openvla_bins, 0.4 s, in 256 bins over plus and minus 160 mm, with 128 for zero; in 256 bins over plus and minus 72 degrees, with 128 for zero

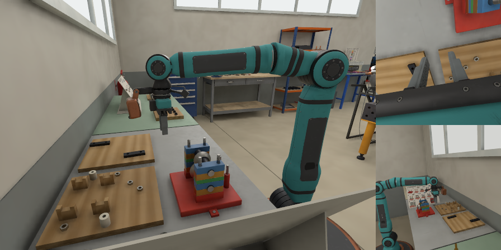R -90 16 724, 2 94 33, 28 31 -91, 38. Base. Camera 1282, -1 -94 -34

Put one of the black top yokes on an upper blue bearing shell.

70 149 172 128 126 127 87 128 128 128
